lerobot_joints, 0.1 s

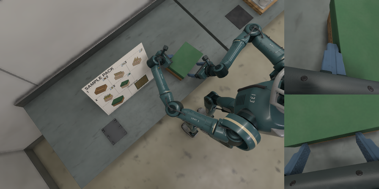R joints 80 15 -93 117 -135 92 93, 420 24 87, 55 9 -83, 16 -99 0, 90. L joints 65 22 -58 51 -70 78 -75, 588 66 77, -8 -79 -60, -100 6 6, 0. Torso joints 395. Base. Camera 351 545 1121, 16 -14 -98, -66 -75 0
{"right_j1.pos": 79.7, "right_j2.pos": 15.2, "right_j3.pos": -92.8, "right_j4.pos": 117.1, "right_j5.pos": -135.4, "right_j6.pos": 91.5, "right_j7.pos": 92.8, "right_grip.pos": 81, "left_j1.pos": 65.0, "left_j2.pos": 21.9, "left_j3.pos": -58.1, "left_j4.pos": 51.2, "left_j5.pos": -69.8, "left_j6.pos": 77.8, "left_j7.pos": -74.9, "left_grip.pos": 0, "t1.pos": 395.5, "forward.pos": 0.0, "left.pos": 0.0, "turn_left.pos": 0.0}

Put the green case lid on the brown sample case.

{"right_j1.pos": 79.9, "right_j2.pos": 14.9, "right_j3.pos": -92.5, "right_j4.pos": 118.9, "right_j5.pos": -136.4, "right_j6.pos": 93.8, "right_j7.pos": 95.1, "right_grip.pos": 81, "left_j1.pos": 65.8, "left_j2.pos": 21.9, "left_j3.pos": -58.0, "left_j4.pos": 50.9, "left_j5.pos": -69.8, "left_j6.pos": 77.6, "left_j7.pos": -73.2, "left_grip.pos": 0, "t1.pos": 395.5, "forward.pos": 0.0, "left.pos": 0.0, "turn_left.pos": 0.0}
